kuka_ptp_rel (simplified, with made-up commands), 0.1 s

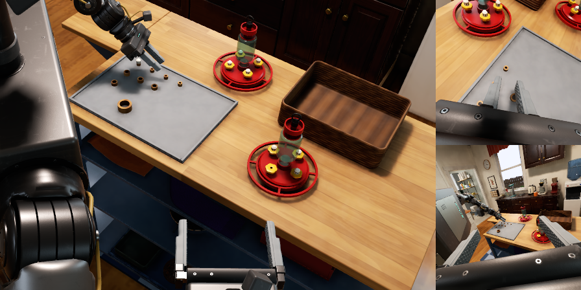R joints -18 56 62 142 -49 47 -85, 301 -304 1377, 30 95 -7, 95 -30 -1, 110. L joints 69 86 -122 94 5 13 -110, 432 553 968, 61 -35 -71, -50 -87 0, 27. Torso joints 911. Camera 117 -651 1985, 28 61 -74, 94 -33 7

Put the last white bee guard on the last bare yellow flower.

L: PTP_REL {A1 -1.88, A2 0.84, A3 -0.50, A4 -2.40, A5 2.87, A6 1.72, A7 1.73}
